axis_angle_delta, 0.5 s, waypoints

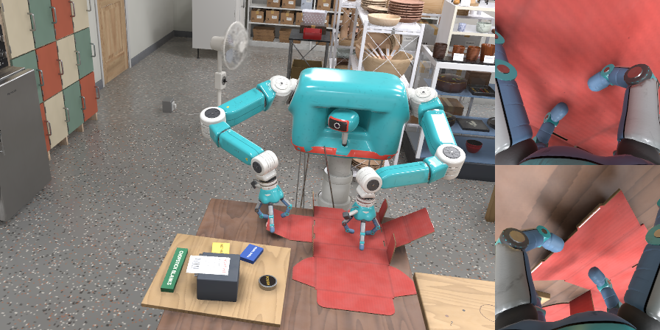R 453 -233 31, 0 23 -97, 0 97 23, 43, tips 0 -28 111, 96 0 108, 0 28 111, -92 0 113. L 449 60 -1, 0 0 -100, 1 -100 0, 35, tips 0 24 109, 95 0 110, 0 -25 108, -95 0 110. Base. Camera 1880 -166 940, -89 -11 -45, -14 99 4

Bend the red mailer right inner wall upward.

right position: 0.0 2.0 2.2; rotation: 1.00 0.01 0.04 6.2; gripper: 3.3; thumb: 0.0 1.0 -0.5; index: 0.0 0.0 0.0; middle: 0.0 0.1 0.0; ring: -0.5 0.0 -0.4
left position: -0.2 -0.1 -0.6; rotation: -0.44 0.87 -0.22 0.4; gripper: 4.0; thumb: 0.0 0.3 0.2; index: 0.0 0.0 0.0; middle: 0.0 -0.1 0.2; ring: 0.2 0.0 0.2
